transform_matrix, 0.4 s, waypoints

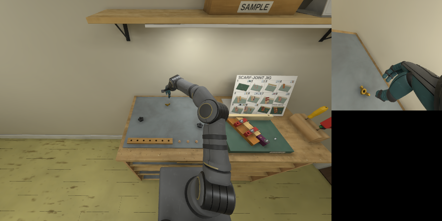R 670 138 984, 0 0 -100, 97 24 0, 32, tips 13 17 105, 20 61 105, 5 61 105. Base. Head 0 49. Camera 18 159 1544, 66 0 -75, 0 -100 0
matrix: -0.244 0.970 0.000 0.670 0.970 0.244 -0.004 0.138 -0.004 -0.001 -1.000 0.984; gripper: 0.032; thumb: 0.013 0.017 0.105; index: 0.020 0.061 0.105; middle: 0.005 0.061 0.105
base: 0.000 0.000 0.000
head: 0.000 0.849

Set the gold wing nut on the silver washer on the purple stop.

matrix: -0.245 0.970 0.000 0.671 0.970 0.245 -0.004 0.142 -0.004 -0.001 -1.000 0.919; thumb: 0.013 0.016 0.105; middle: 0.005 0.062 0.105
